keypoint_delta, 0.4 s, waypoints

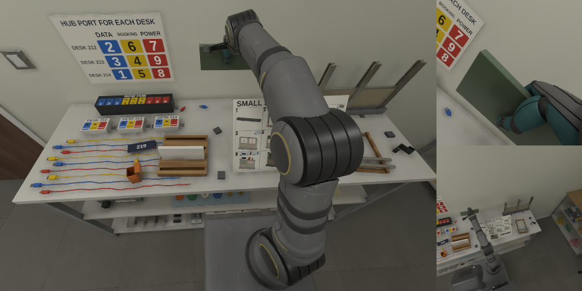R 29 330 596, -6 96 26, -1 -26 97, 8, tips 13 29 105, 18 49 106, 3 50 105. Base. Camera 693, 0 81 59, 100 0 0

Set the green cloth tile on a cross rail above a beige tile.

R501500500500497508501502493t501509497i499493498m500498499 B510430500
